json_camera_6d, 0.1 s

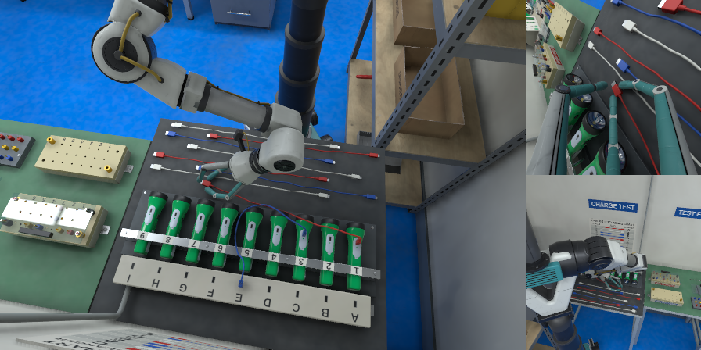R -159 20 846, -72 24 65, 69 34 63, 25, tips 0 -19 199, 17 9 200, -16 9 200. Base. Camera 1594, 0 -42 -91
{"arm": {"position": [-0.159, 0.020, 0.846], "rotation": [0.068, -0.907, 0.416, 0.692, 0.343, 0.635], "gripper": 0.025, "thumb": [0.000, -0.019, 0.199], "index": [0.017, 0.009, 0.200], "middle": [-0.016, 0.009, 0.200]}, "base": [0.000, 0.000, 0.000]}

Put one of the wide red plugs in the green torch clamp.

{"arm": {"position": [-0.159, 0.024, 0.853], "rotation": [0.068, -0.906, 0.417, 0.693, 0.343, 0.634], "gripper": 0.025, "thumb": [0.000, -0.019, 0.199], "index": [0.016, 0.009, 0.199], "middle": [-0.016, 0.009, 0.200]}, "base": [0.000, 0.000, 0.000]}
